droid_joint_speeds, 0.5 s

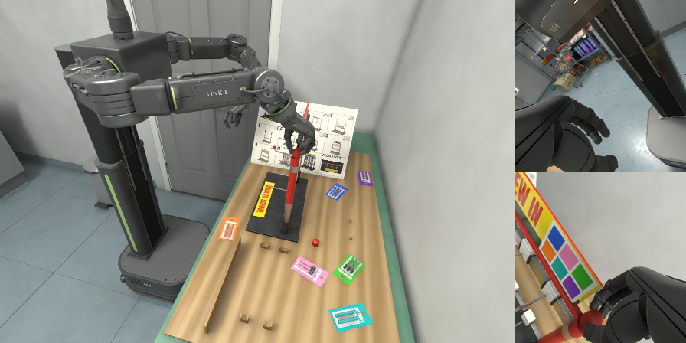R joints 103 41 -98 74 89 -57 16, 668 -218 345, 0 0 -100, 95 32 0, 14, tips 13 25 104, 20 52 105, 5 52 105, -9 36 47, -18 35 42. L joints 88 47 -101 106 128 -72 -88, 381 113 212, -6 -6 -100, 73 68 -9, 21, tips 12 -23 105, 20 -57 106, 5 -57 105, -8 -34 55, -18 -33 50. Torso joints 813. Base. Camera 688 -805 706, -16 78 -60, 97 24 4

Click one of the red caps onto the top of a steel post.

[-0.01, 0.01, 0.00, 0.01, -0.01, 0.01, 0.01, 0.99, -0.001, -0.005, 0.003, 0.000, 0.003, 0.002, 0.000, 0.003, 0.001, 0.000, 0.000, 0.000, 0.000, 0.000, 0.000, 0.00, 0.00, 0.00, 0.00, 0.00, 0.00, 0.00, 0.74, 0.000, 0.000, 0.000, 0.000, 0.000, 0.000, 0.000, 0.000, 0.000, 0.000, 0.000, 0.000, 0.000, 0.000, 0.000, 0.000, 0.000, 0.000, 0.000]
